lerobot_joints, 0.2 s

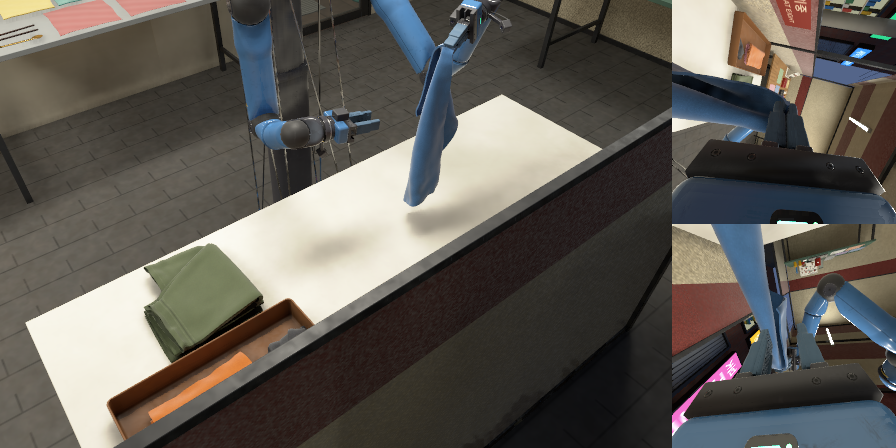R joints 14 0 124 87 -96 -57, 433 -77 377, 19 98 -11, -98 19 0, 36. L joints 13 38 123 80 -105 -110, 524 98 575, 28 -91 -30, 9 -29 95, 6. Torso joints 756. Base. Camera 1419 -946 1246, -57 44 -69, 61 79 0
{"right_j1.pos": 14.2, "right_j2.pos": -0.1, "right_j3.pos": 123.8, "right_j4.pos": 86.5, "right_j5.pos": -96.3, "right_j6.pos": -56.9, "right_grip.pos": 39, "left_j1.pos": 12.6, "left_j2.pos": 37.7, "left_j3.pos": 122.8, "left_j4.pos": 80.0, "left_j5.pos": -105.1, "left_j6.pos": -110.3, "left_grip.pos": 6, "t1.pos": 755.7, "forward.pos": 0.0, "left.pos": 0.0, "turn_left.pos": 0.0}

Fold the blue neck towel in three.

{"right_j1.pos": 14.0, "right_j2.pos": -1.1, "right_j3.pos": 124.8, "right_j4.pos": 86.6, "right_j5.pos": -96.3, "right_j6.pos": -56.8, "right_grip.pos": 39, "left_j1.pos": 12.3, "left_j2.pos": 38.3, "left_j3.pos": 121.2, "left_j4.pos": 84.0, "left_j5.pos": -106.6, "left_j6.pos": -111.6, "left_grip.pos": 8, "t1.pos": 755.7, "forward.pos": 0.0, "left.pos": -0.1, "turn_left.pos": 0.0}
